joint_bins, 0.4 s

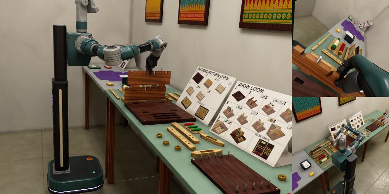R joints 72 76 -60 96 122 -90 -68, 448 -309 1022, 0 0 -100, -1 100 0, 7, tips 15 36 125, 23 58 126, 6 58 126, -10 43 56, -22 41 51. Torso joints 672. Base. Camera -194 -2113 1348, 32 92 -25, 95 -31 5

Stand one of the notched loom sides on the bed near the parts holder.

115 133 106 122 126 152 100 0 128 128 128 128 128 128 128 128 128 128 128 128 128 128 128 128 128 128 128
